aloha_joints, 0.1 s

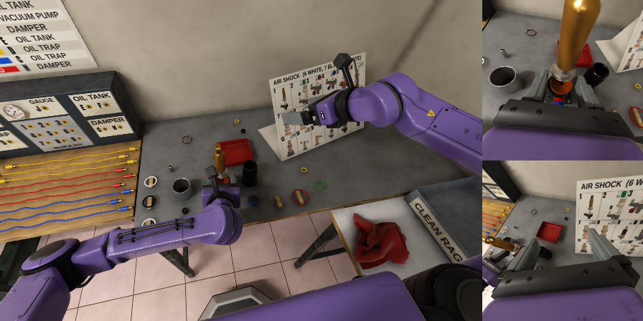R joints 86 89 105 131 65 57 7, 517 -266 288, 71 34 -62, 43 -90 0, 94. L joints 50 21 96 121 -42 111 43, 464 -35 112, 85 -13 -52, -15 -99 0, 54. Torso joints 763. Base. Camera 122 -16 651, 59 -13 -80, -22 -98 0
[0.868, 0.375, 1.675, 2.106, -0.736, 1.941, 0.745, 0.57, 1.500, 1.555, 1.836, 2.279, 1.126, 1.000, 0.123, 1.00, 0.763, 0.000, 0.000, 0.000]

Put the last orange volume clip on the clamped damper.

[0.868, 0.374, 1.676, 2.106, -0.735, 1.941, 0.745, 0.60, 1.500, 1.554, 1.836, 2.278, 1.127, 0.999, 0.122, 1.00, 0.763, 0.000, 0.000, 0.000]
